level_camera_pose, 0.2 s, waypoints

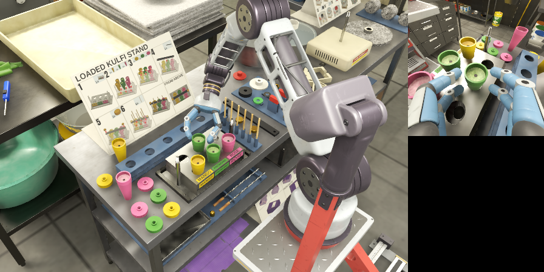R -10 889 902, -23 57 -79, -97 -9 23, 51, tips 18 -33 147, 18 34 147, -18 33 147, -18 -33 146. Camera 992, 0 70 71, 100 0 0
R497722475477557421403491523051t500500500i500500500m500500500r500500500

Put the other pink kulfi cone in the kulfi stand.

R498719478477557421403492523050
